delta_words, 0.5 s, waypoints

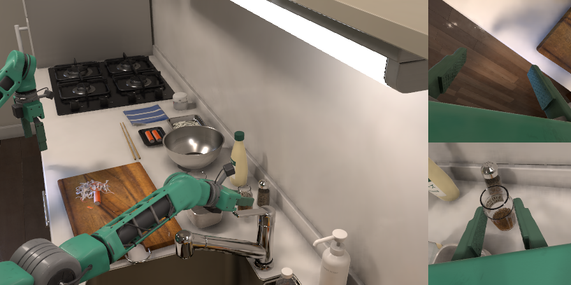R 82 775 1093, 66 49 56, 67 -6 -74, 43. L -564 723 1339, 0 100 0, 65 0 -76, 104. Base. Camera 846, 0 48 88, 100 0 0

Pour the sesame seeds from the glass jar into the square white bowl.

R left 28 up 22 near 13 tipnear 14 ccw 11 tipright 18 close 11 B500500500
